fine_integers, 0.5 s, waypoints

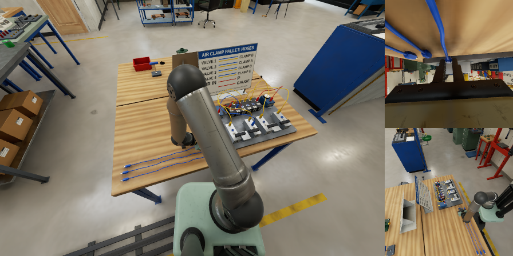R 388 40 31, 23 -81 -54, 96 28 0, 14. Base. Head 0 55. Camera 5 150 714, 58 0 -82, 0 -100 0
38834,3979,3124,13396,17941,-7361,1350,0,0,0,13,9580

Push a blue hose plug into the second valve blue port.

44093,-1699,15657,20255,17711,-6147,0,-2,6,0,19,9578
